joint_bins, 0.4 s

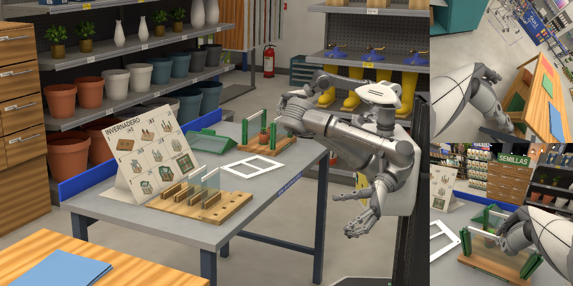R joints 101 140 -85 124 -74 50 -140, 401 -461 156, 35 34 -87, 88 -43 19, 0, tips 18 45 131, 25 61 134, 7 59 134, -11 46 60. L joints 119 35 78 143 -74 -102 -16, 283 544 157, 93 3 -36, 19 -88 43, 104, tips 9 10 133, 25 -112 135, 6 -113 135, -11 -113 131. Torso joints 442. Base. Camera 545 2024 865, 6 -94 -32, -100 -7 -1

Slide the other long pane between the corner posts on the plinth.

126 130 120 132 124 119 127 0 128 128 128 128 128 128 128 128 128 128 128 128 128 128 128 128 128 128 128 255 128 128 128 128 128 128 128 128 128 128 128 128 128 128 128 128
